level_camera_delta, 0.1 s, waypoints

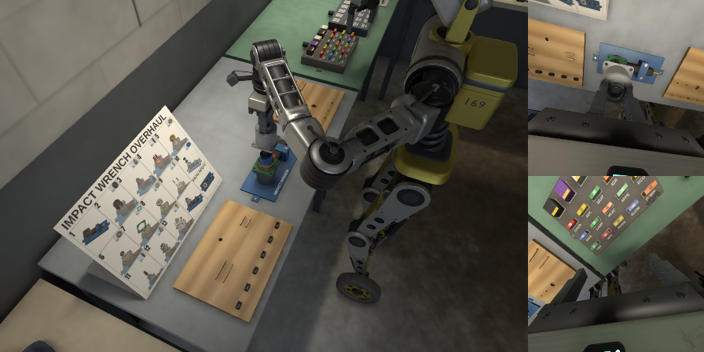R 375 722 1320, 0 100 0, 81 0 58, 110. L 5 662 698, 0 100 0, 42 0 91, 28. Base. Camera 911, 0 79 62, 100 0 0

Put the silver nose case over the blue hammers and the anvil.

R500500500 L500503499500499500493 B500500500
